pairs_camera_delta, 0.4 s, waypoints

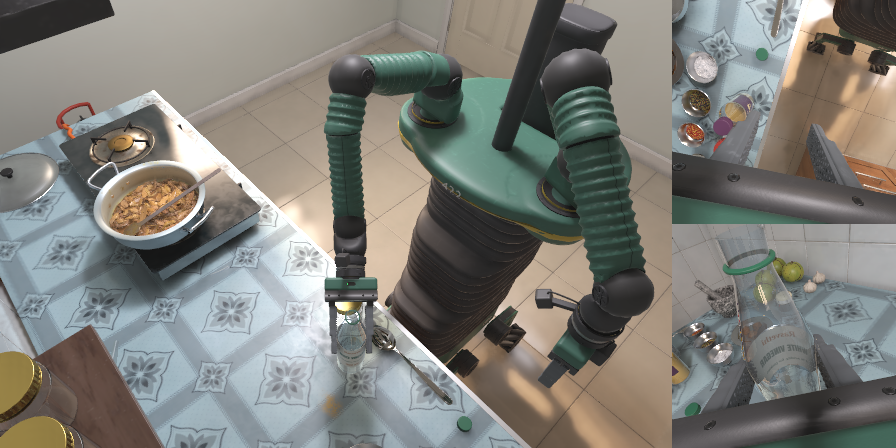R 32 257 976, 1 97 -25, -100 1 0, 60. L 398 259 851, 1 64 77, 71 -55 45, 55. Base. Camera 1905, -1 -64 -77

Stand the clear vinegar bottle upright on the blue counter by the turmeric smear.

R: position x=+47 y=+71 z=+29 rotation rx=+0.1 ry=-0.4 rz=-0.4 grip=-4 | L: position x=+0 y=+0 z=+0 rotation rx=-0.2 ry=+0.0 rz=-0.1 | base forward=+0 left=+0 turn_left=-0.1
